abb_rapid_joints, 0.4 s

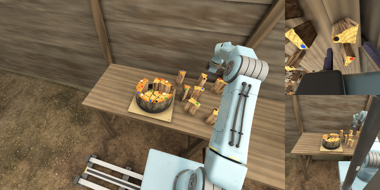R joints 8 57 6 57 -27 78 -104, 729 -64 162, 0 0 -100, 98 -18 0, 72. Torso joints 532. Base. Camera 12 205 733, 59 17 -79, 27 -96 0
MoveAbsJ [7.9,57.3,5.7,57.0,-27.3,78.2,-104.3], vmax, fine, tool0;
g_MoveTo 71.9;
Set_torso [532.2];
Set_base [0.0,0.0,0.0];

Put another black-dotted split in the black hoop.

MoveAbsJ [7.9,57.7,5.8,57.2,-27.1,77.3,-103.8], vmax, fine, tool0;
Set_base [0.0,0.1,0.0];
